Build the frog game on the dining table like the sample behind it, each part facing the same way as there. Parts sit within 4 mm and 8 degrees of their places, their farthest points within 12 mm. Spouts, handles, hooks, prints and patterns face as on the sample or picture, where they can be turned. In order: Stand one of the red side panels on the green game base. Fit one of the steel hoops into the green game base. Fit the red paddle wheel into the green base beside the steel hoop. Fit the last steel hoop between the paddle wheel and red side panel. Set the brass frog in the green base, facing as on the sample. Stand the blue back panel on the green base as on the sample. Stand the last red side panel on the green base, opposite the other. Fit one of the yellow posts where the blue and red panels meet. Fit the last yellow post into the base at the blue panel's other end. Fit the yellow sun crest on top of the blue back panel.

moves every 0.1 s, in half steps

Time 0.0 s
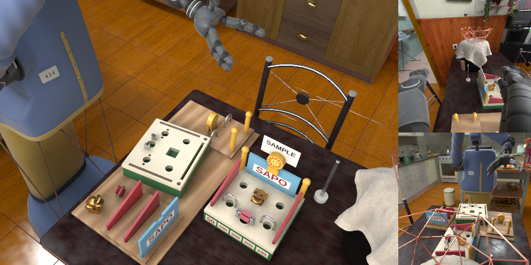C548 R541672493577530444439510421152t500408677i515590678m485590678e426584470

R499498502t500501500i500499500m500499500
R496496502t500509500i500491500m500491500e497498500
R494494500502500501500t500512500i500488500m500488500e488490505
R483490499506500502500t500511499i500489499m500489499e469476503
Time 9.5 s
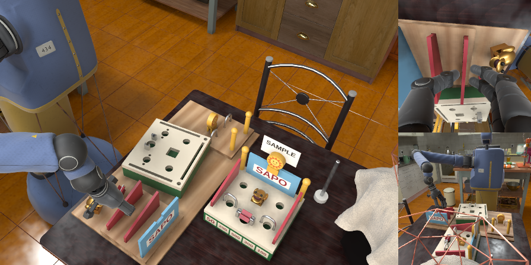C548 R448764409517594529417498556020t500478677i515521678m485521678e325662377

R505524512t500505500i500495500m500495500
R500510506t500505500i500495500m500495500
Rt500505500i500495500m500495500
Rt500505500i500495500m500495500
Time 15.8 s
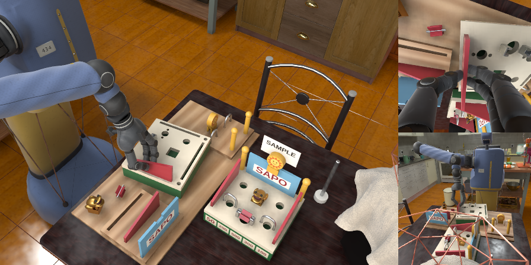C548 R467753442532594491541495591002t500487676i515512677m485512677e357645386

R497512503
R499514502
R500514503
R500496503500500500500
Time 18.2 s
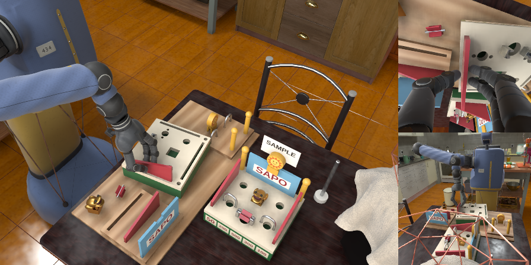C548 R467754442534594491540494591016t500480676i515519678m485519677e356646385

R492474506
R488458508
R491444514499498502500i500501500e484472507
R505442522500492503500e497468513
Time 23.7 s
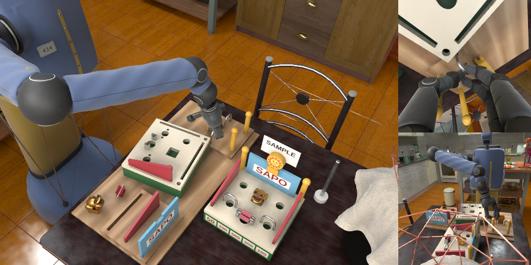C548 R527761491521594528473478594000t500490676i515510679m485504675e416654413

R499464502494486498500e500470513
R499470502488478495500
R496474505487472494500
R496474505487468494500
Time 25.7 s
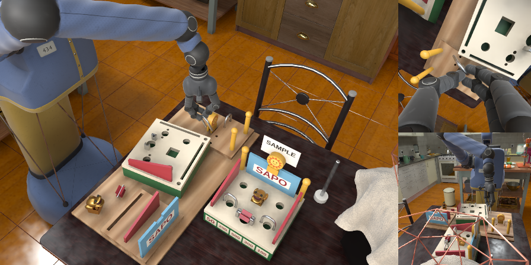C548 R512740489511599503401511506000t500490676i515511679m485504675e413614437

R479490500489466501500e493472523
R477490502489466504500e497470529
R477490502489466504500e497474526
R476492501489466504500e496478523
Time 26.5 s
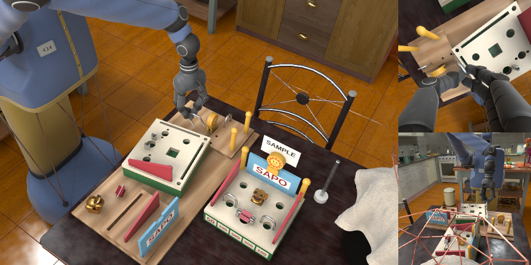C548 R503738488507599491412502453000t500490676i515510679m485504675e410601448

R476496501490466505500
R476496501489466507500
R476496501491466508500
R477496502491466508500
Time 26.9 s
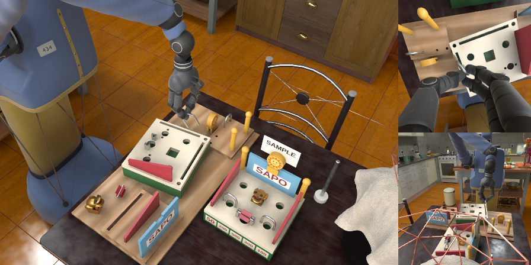C548 R497737487505599486427494432000t500490676i515510678m485504675e408597453

R477496502491466508500e499480533
R477498502491466511500e500482534
R477498502491466511500e501484530
R476500501492466509500e502488523
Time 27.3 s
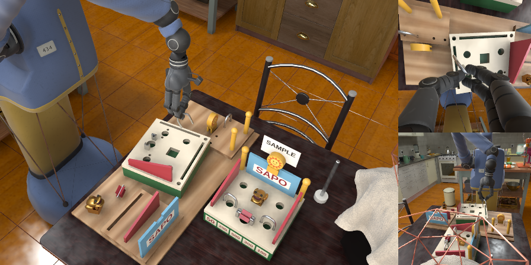C548 R492737487503598480449484416000t500490676i515510678m485504675e408592460

R476502501492466509500e506506500
R476502501491468511500e508512494
R479502500493468512500
R479502503493466512500
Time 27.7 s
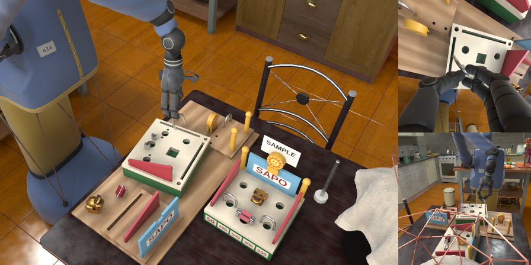C548 R487738486501597475473476407000t500490676i515510678m485504675e408592462

R479504503493466512500
R477504502491466514500
R479506500491468514500
R479510500494468513500
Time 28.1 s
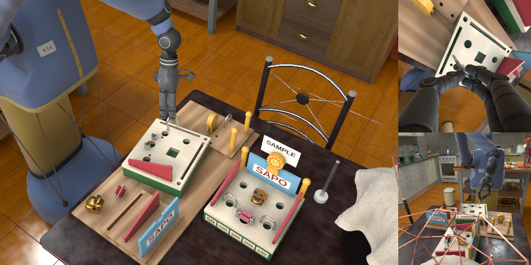C548 R482740486498595469501469405000t500490676i515510678m485504675e409589468

R482512500494468513500
R485512503494470513500e518508513
R488512505494472513500e524520494
R492512504495476512500e522520495
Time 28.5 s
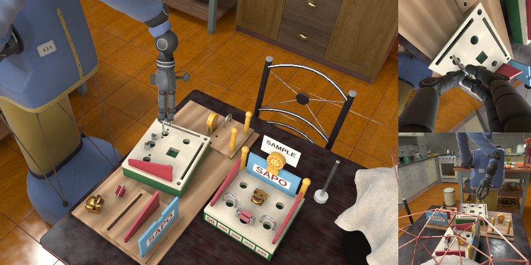C548 R479743486496593464527467410000t500490676i515510678m485504675e412591470

R494512500495482509500
R497506503498488506500
R499502504497492503500
R497500503499496502500
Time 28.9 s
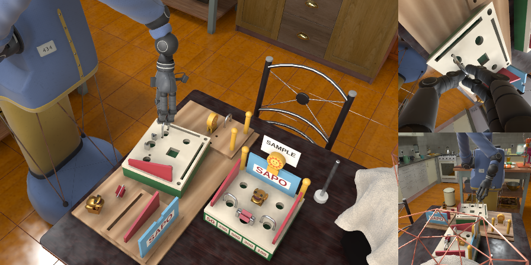C548 R478745486495593462537467413000t500490676i515510678m485504675e414592472

hold
R500498503
hold
hold
hold
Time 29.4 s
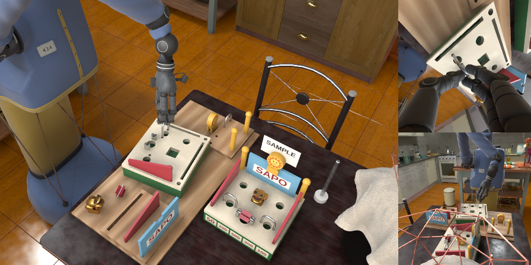C548 R478745486495592462539467414000t500490676i515510678m485504675e414592472

R497500503498500499500
R496504502498500496500
R497504503
R497502503
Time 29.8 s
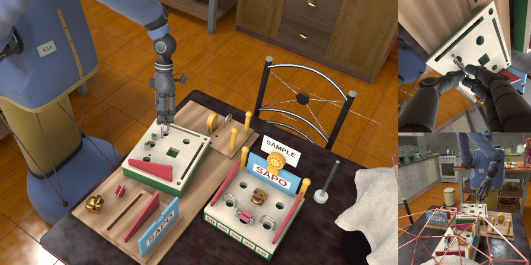C548 R478746486497592461538465414000t500490676i515510678m485504675e415592472

hold
R500504503
R500508503
R500506503
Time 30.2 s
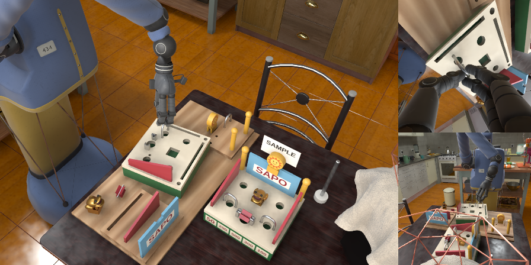C548 R478748486497592461538465414000t500490676i515510678m485504675e415593472

hold
Rt500507497i500486494
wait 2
Rt500505498i500491496
R499498502t500501500i500498499m500499500
Rt500499500i500501500m500501500
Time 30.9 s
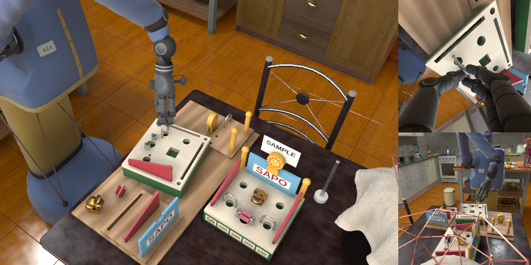C548 R478748486497592461538465414000t500490676i515512679m485504676e415593472

R500498503t500498500i500502500m500503500
Rt500496500i500503500m500504500
R500496503t500494500i500505500m500507501
R500490503502500504500t500493500i500505499m500508501
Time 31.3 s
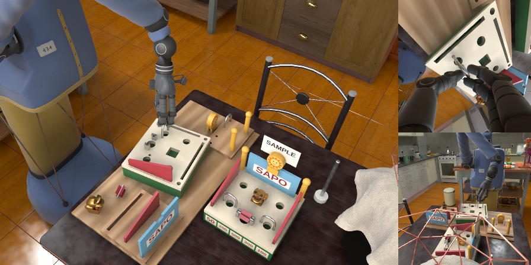C548 R478748486496592462538466414005t500485676i515516679m485509676e415593472

R500484503505500510500t500496501i500503500m500507502
R502482501505502512500i500501500m500505502
R504484498504502514500m500503501
R504488498504500514500m500502501
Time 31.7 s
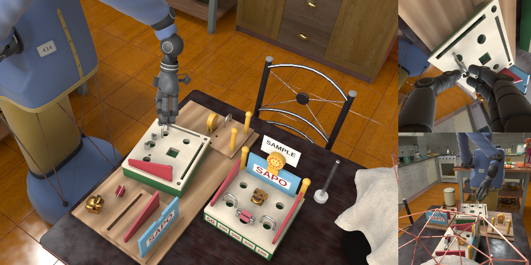C548 R478744485487593466540473413012t500482677i515517678m485515678e415593472

R503492500505500512500
hold
Rm500501500
hold
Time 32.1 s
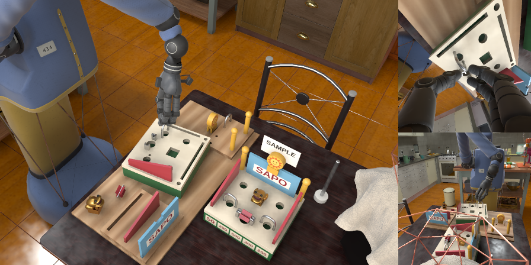C548 R479744485484593467541477412012t500482677i515517678m485517678e416594471

hold
hold
Rt500506500i500494500m500495500
hold
Rt500506500i500494500m500495500
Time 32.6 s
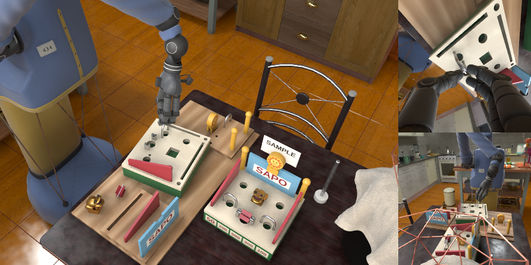C548 R479744485484593467541476412003t500487677i515513679m485513678e416594472

Rt500506500i500494500m500495500
R499498502502500501500i500494500m500495500
Rt500503499i500497499m500498499
R499500502t500508496i500493497m500494497
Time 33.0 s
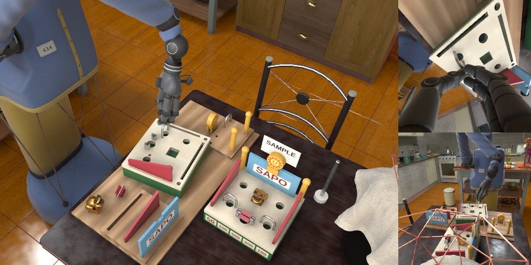C548 R479744485483593468541477412000t500492677i515508679m485509678e416594471

R499506502t500510495i500492496m500492497
R499512502t500518490i500485493m500486494
R497514503t500512495i500490496m500491497
R496516505
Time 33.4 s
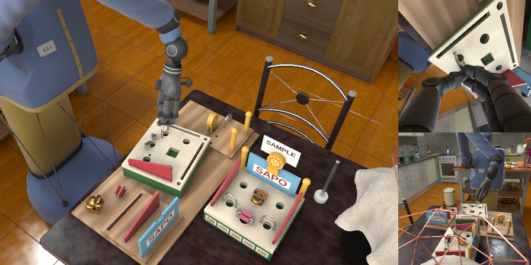C548 R478747485483593468542477412000t500496675i515505677m485506677e417595470

R496518505t500511495
R497520503t500512494i500490495m500491496
R500518503i500489495m500490495
R499520502t500512494
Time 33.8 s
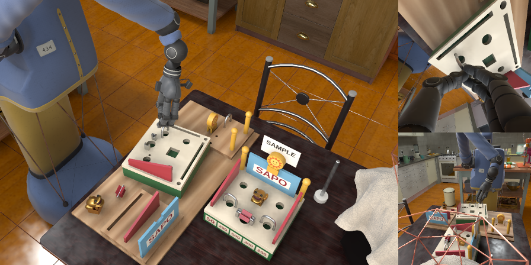C548 R478749485484593468541477412000t500498674i515506677m485506677e419597470

Rt500512494i500487495m500489495
R499512502t500512494i500487494m500488495
R500502500500500503500e503502505
R499498502t500513493i500486494m500487494e502500504
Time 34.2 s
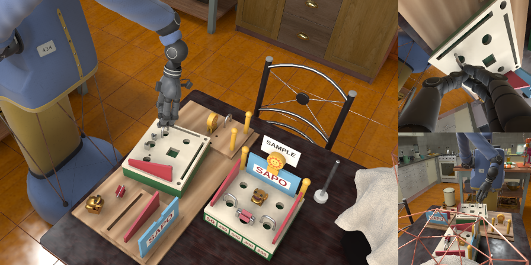C548 R478749485483593468542478412000t500497674i515506677m485506677e419597470

Re503502500
hold
hold
hold
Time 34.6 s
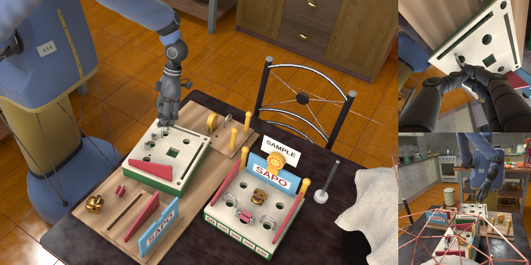C548 R478748485483593468542478412000t500497674i515506677m485506677e418597471

hold
R499498502t500510494i500490495m500492496
Rt500493500i500506499m500507500
Rt500474502i500524501m500521501
Rt500467503i500522501m500528502
Rt500473502i500524501m500524501
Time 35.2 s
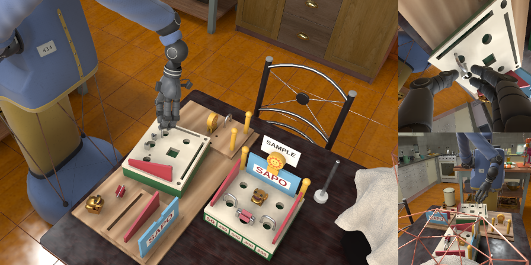C548 R478748485483593468542478412033t500470677i515525678m485527678e419597471

hold
R502494504
R502490504501502498500t500499500m500502500
R499484504500506497500
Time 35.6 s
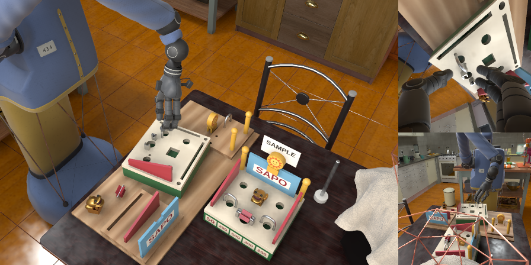C548 R478747485483593469540478411050t500463677i515536678m485536678e418596470

R497476503500512494500
R497466497499520492500
R493460489498528490500
R489462483499530489500
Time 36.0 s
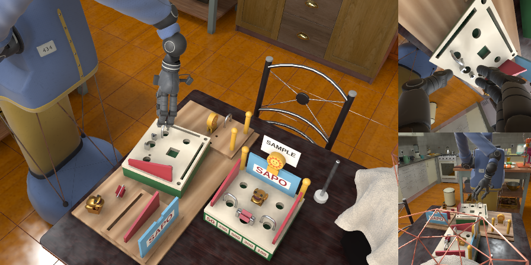C548 R477740484484594471523475406050t500463677i515536678m485536678e413593466

R484464476499532489500
R479470466499534489500
R476476464501534490500e461494454
R476482464501534490500e462500452
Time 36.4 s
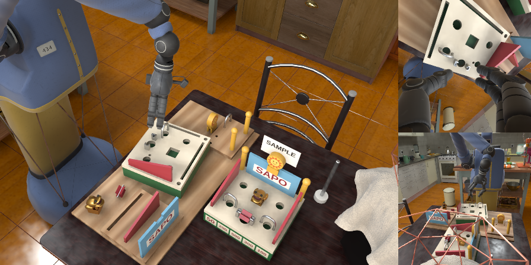C548 R473734476486596475495474403050t500463677i515536678m485536678e403591456

R476486464498534490500e466516432
R474490460499532492500e467532418
R472492458499534492500e464526425
R474496460499534492500e464518441
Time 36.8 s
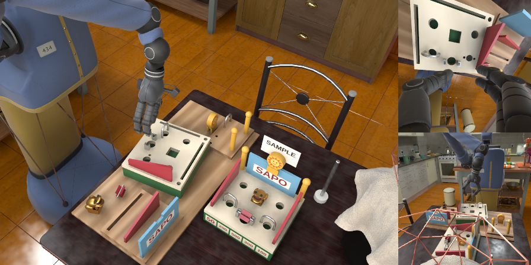C548 R467733466487597479468476408050t500463677i515536678m485536678e394595440

R474498462499534492500e463514451
R473502461499534492500e460516451
R474504460499534492500e462518449
R475508461501534493500e463520451
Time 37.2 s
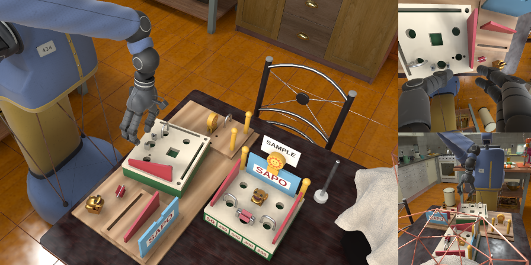C548 R462734458489598482446479418050t500463677i515536678m485536678e385598429

R474510462501534493500
R474512462501534493500
R476514464501534493500
R476518467501534493500
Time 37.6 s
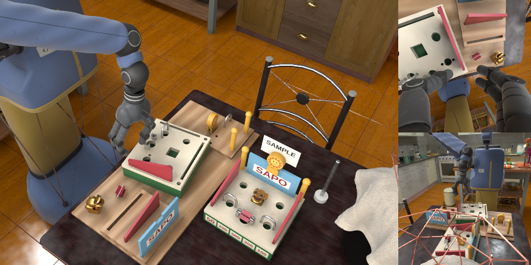C548 R455738448490599487423484438050t500463677i515536678m485536678e376603419

R476520467500534494500
R476524467501534496500e470546449
R479526469502534494500e468562436
R480530470502534494500e470558443
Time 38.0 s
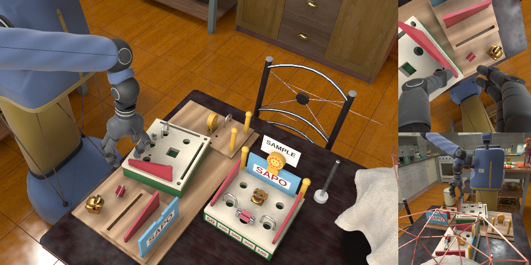C548 R450744440492599491409489461050t500463677i515536678m485536678e368613407

R481532473501534496500
R482534477501536496500
R483536480501536496500
R484540481501534496500
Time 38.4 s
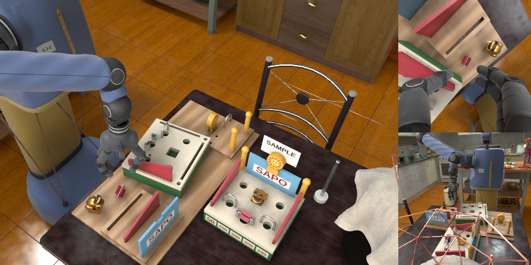C548 R447752434493600495401492487050t500463677i515536678m485536678e362622399

R486542486503534497500
R491544489503534497500
R494542492503532497500
R494538495503530497500e486548473
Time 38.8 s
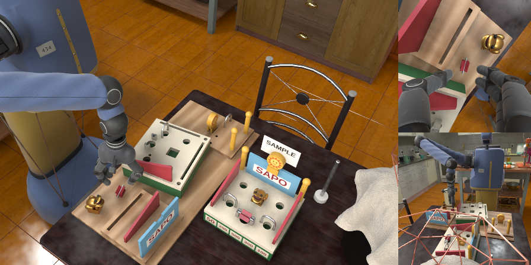C548 R445763432494600499401495512050t500463677i515536678m485536678e359631393

R494532498501526498500e487560468
R496524502501520498500
R499518502501514498500
R499508504500508500500
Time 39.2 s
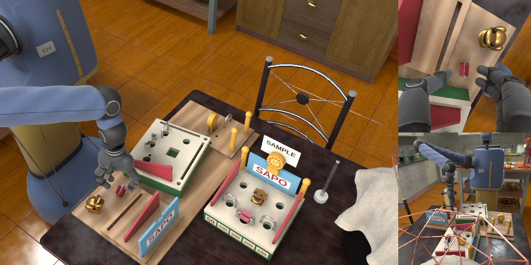C548 R444768431495600501403495525050t500463677i515536678m485536678e358640388

R499502504498504499500
hold
hold
hold
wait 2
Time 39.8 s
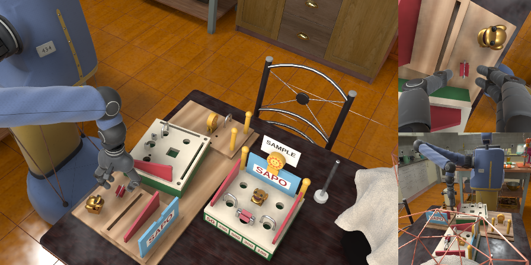C548 R444769431496600500404496527050t500463677i515536678m485536678e358640388

R500506500t500509500i500492500m500492500
R500516500t500512500i500489500m500489500
R500522500t500512500i500488500m500489500
R499522502t500512500i500488500m500488500
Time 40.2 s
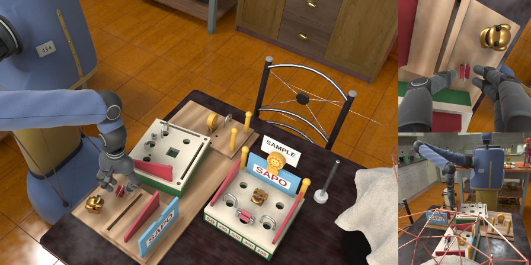C548 R444772431496600500404496527030t500473677i515526678m485527678e359643387

R497514503500500500500t500505500i500494500m500490500
R497504503t500505500i500495500m500495500
Rt500502499i500499500m500500499
Rt500506498i500497499m500498499
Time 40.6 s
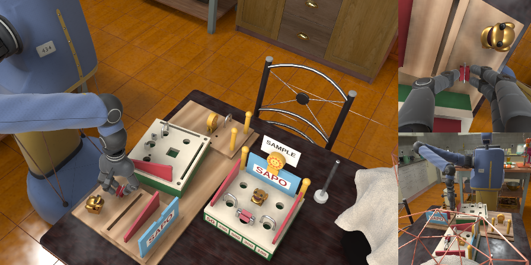C548 R444774431496600501404496527020t500478677i515521678m485522678e359644387

Rt500509497i500495498m500496498
Rm500494498
Ri500494498
Rt500508497
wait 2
R499494502
R499488502
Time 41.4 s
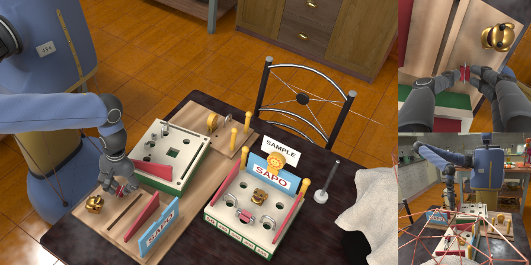C548 R444774431496600501404496527018t500480676i515521678m485521678e359644387

R500474503
R500456503
R500434506e484466510
R504418511500502500500e484456516
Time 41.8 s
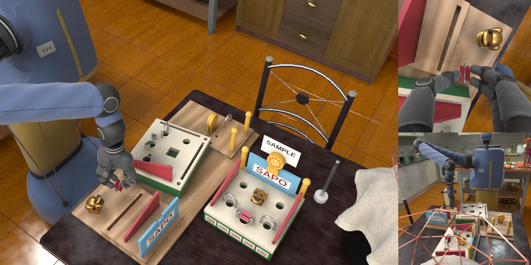C548 R444763431496600501404496527018t500480676i515521678m485521678e356639388

R512412526500506500500e498456521
R522420542499508502500
R535434561499506502500
R542448575502506501500
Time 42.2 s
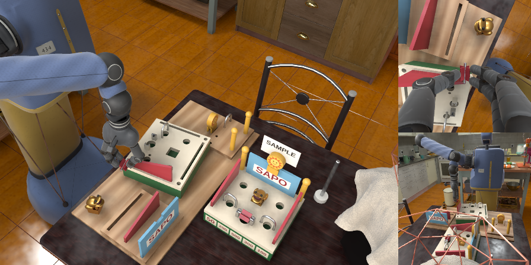C548 R449748440496600500405496532018t500480676i515521678m485521678e360629394

R547466584502508501500e562476532
R547480587500508500500e570482535
R546492588500508500500e574492533
R544504584500508500500e572502529
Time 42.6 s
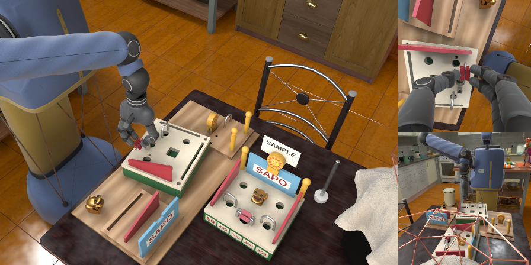C548 R461743460495600500408496538018t500480676i515521678m485521678e376624403

R539516572501506498500e565510526
R529524559501504498500
R519526540501504498500
R511526525
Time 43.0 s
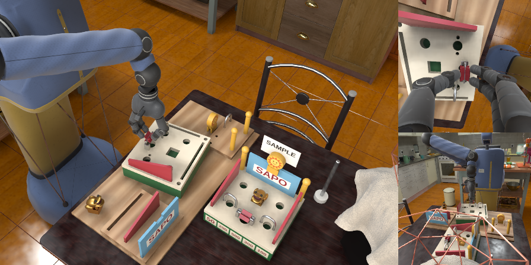C548 R467749471496600501409496542018t500480676i515521678m485521678e389626408

R505518512
R500506506
R497500503500502500500
hold
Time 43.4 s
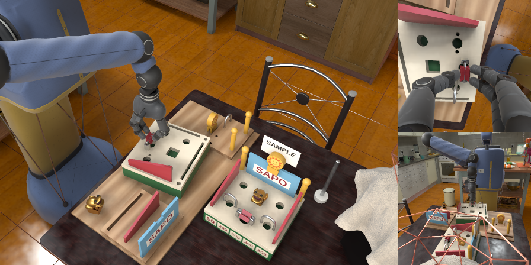C548 R467751472496600501409496542018t500480676i515521678m485521678e391628408

hold
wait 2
R500500503
R500502503501502498500
R500504503
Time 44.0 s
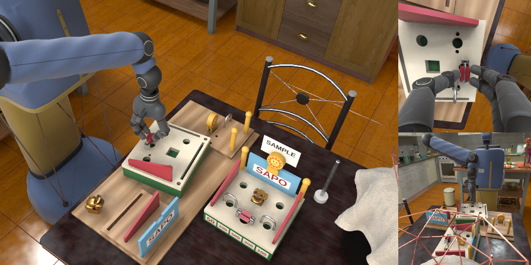C548 R468752472496600502410496543018t500480676i515521678m485521678e391629407

R499508502
R499508502
R499508504
R499508504
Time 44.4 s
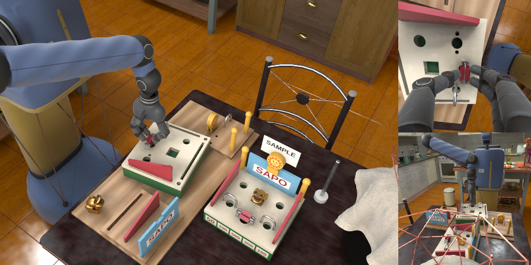C548 R468754472496600502410496543018t500480676i515521678m485521678e391630407

R499508502
hold
hold
hold
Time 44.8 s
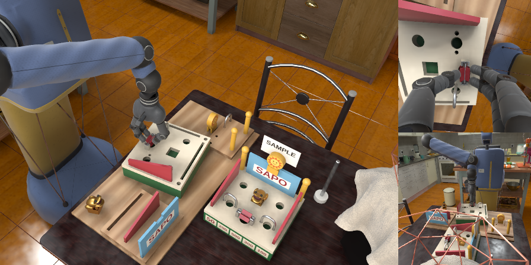C548 R467755472496600502410496543018t500480676i515521678m485521678e391631406

hold
hold
R500500503t500505499i500495499m500496499
R500498503t500501500i500499500m500499500
Rt500499500i500501500m500501500
